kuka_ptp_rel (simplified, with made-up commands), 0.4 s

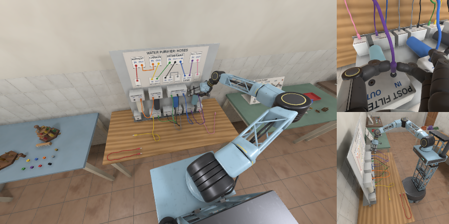R joints 78 76 77 94 -61 55 -69, 742 -325 1147, 32 30 -90, 18 91 37, 9, tips 0 -16 159, 30 94 177, 0 16 158, -30 94 177. Torso joints 740. Base. Head -16 50. Camera 14 182 1887, 62 -18 -77, -28 -96 0

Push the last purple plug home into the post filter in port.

PTP_REL {A1 -0.14, A2 0.86, A3 0.48, A4 -0.78, A5 0.05, A6 0.46, A7 -3.38}
GRIP(0.0)
SET_thumb({thumb_x 0.0, thumb_y 0.9, thumb_z -0.9})
SET_middle({middle_x 0.0, middle_y -1.9, middle_z -1.0})
SET_ring({ring_x 0.0, ring_y 1.1, ring_z -1.1})
